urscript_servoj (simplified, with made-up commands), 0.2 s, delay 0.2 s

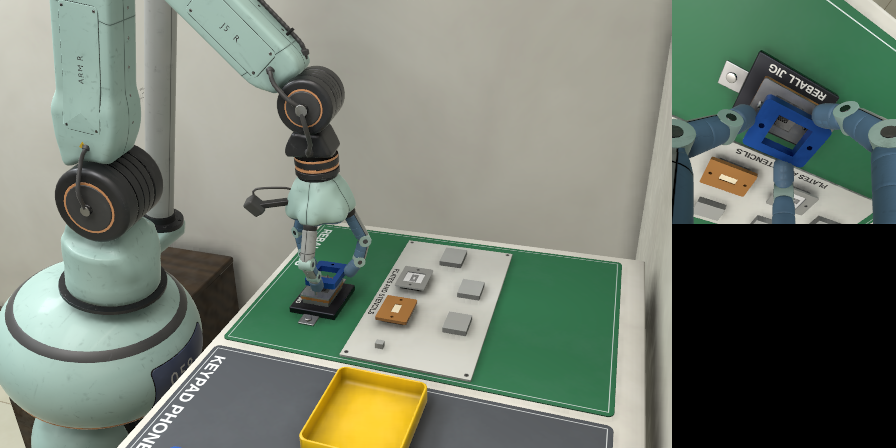R joints -5 -8 133 -1 43 -83, 288 27 50, 2 0 -100, 2 100 0, 50, tips 0 -33 146, 29 16 146, -29 16 146. Torso joints 159. Camera 622 -768 552, -33 83 -45, 94 34 -5
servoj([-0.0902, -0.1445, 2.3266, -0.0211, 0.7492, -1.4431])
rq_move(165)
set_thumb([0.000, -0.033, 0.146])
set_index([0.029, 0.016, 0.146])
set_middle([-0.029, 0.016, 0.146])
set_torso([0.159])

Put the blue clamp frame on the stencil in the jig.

servoj([-0.0753, -0.1583, 2.3427, -0.0235, 0.7518, -1.4568])
rq_move(191)
set_thumb([0.000, -0.028, 0.145])
set_index([0.021, 0.013, 0.144])
set_middle([-0.021, 0.012, 0.145])
